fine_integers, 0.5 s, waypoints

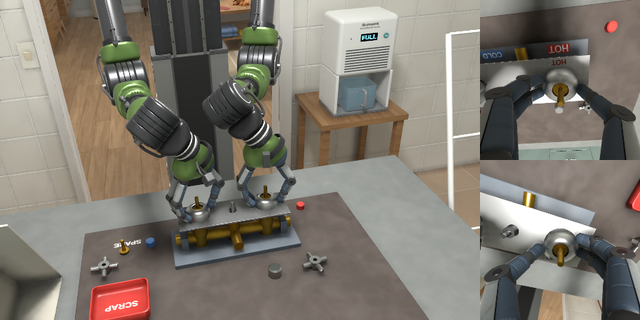R 576 -76 119, 0 0 -100, 38 -93 0, 46, tips 0 -32 145, 12 31 147, -12 30 147. L 577 73 119, 0 0 -100, 18 98 0, 46, tips 0 33 145, 12 -31 147, -12 -30 146. Base. Camera 1346 -131 693, -84 17 -51, 22 98 -4
57578,-7592,11943,30801,6064,14,4577,0,-3246,14505,1151,3066,14657,-1152,3015,14653,57709,7267,11940,-2913,-31279,45,4588,0,3275,14522,1152,-3064,14659,-1151,-2983,14644,0,0,0

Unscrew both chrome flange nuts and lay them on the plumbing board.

57510,-7571,11922,29259,-11511,4,5444,0,-3646,14504,1152,3476,14657,-1152,3466,14653,57623,7267,11936,-19356,-24788,96,5349,0,3636,14523,1152,-3379,14662,-1152,-3443,14642,7,2,2
